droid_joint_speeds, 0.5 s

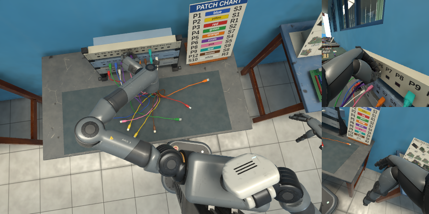R joints -52 50 53 138 97 -70 -4, 309 -420 224, -7 29 -95, 98 18 -2, 96, tips 17 -13 122, 29 106 123, 6 107 125, -18 107 121. L joints 103 101 -113 122 -156 77 -27, 569 449 303, 75 17 -64, -8 -93 -35, 1, tips 19 -36 123, 24 -49 122, 6 -58 124, -14 -42 56. Torso joints 677. Base. Camera 126 240 1196, 21 3 -98, 12 -99 0

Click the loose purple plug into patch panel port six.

[0.00, 0.00, -0.01, 0.00, 0.00, 0.00, 0.00, 0.00, 0.000, 0.000, 0.000, 0.000, 0.000, 0.000, 0.000, 0.000, 0.000, 0.000, 0.000, 0.000, -0.03, 0.11, -0.03, 0.10, -0.24, -0.11, -0.13, 1.00, -0.002, 0.012, 0.006, 0.000, -0.003, 0.004, 0.000, -0.005, 0.001, 0.000, 0.000, 0.000, 0.000, 0.000, 0.000, 0.000]
